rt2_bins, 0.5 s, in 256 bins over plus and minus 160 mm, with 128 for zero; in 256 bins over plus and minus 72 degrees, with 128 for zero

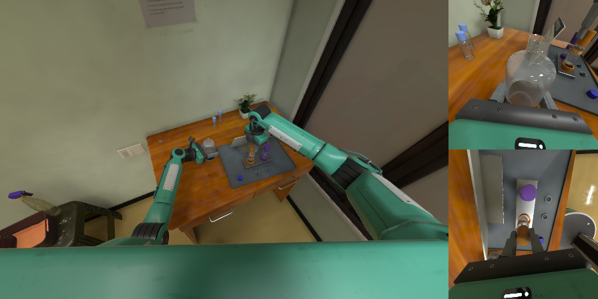R 641 -155 134, -1 -1 -100, -85 -53 1, 27. L 700 52 48, 49 -79 -37, -85 -53 0, 59. Base. Head -1 52. Camera 131 -2 776, 62 -1 -79, -2 -100 0

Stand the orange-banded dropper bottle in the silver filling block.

0 127 127 120 128 128 128 207 128 129 128 128 128 128 131 128 128 128 128 128
